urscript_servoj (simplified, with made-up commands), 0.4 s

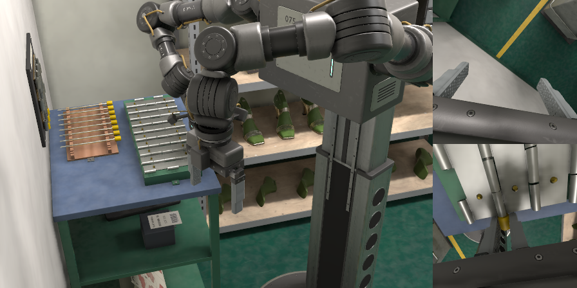R joints 37 71 -96 132 -50 -47 -20, 185 -377 44, 0 1 -100, -44 -90 -1, 15. L joints 121 14 -123 79 -72 34 151, 600 186 415, 0 0 -100, 0 100 0, 110. Torso joints 882. Base. Camera 1184 882 1105, -54 -64 -54, -75 66 -2
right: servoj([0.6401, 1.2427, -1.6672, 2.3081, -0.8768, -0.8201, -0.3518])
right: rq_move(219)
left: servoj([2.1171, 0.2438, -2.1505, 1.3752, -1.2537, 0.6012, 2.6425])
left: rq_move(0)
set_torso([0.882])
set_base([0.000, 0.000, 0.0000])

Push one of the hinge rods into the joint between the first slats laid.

right: servoj([0.6399, 1.2390, -1.6664, 2.3089, -0.8789, -0.8309, -0.3391])
right: rq_move(191)
left: servoj([2.1164, 0.2421, -2.1513, 1.3726, -1.2537, 0.6020, 2.6414])
set_base([0.000, 0.000, -0.0004])
